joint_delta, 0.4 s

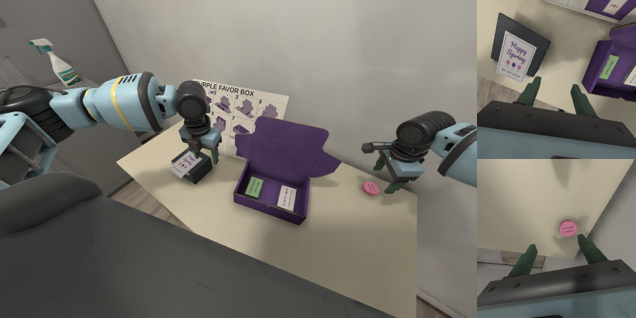R joints 113 39 -103 76 81 -83 -63, 601 -325 129, 6 -21 -97, 98 21 2, 80. L joints 108 53 -90 113 86 -87 59, 456 249 164, 1 -1 -100, -1 -100 1, 59. Torso joints 444. Base. Head 20 50. Camera 164 27 572, 60 22 -77, 34 -94 0

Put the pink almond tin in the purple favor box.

R488497480442465593196506 L509497486498503506502500 B500500500
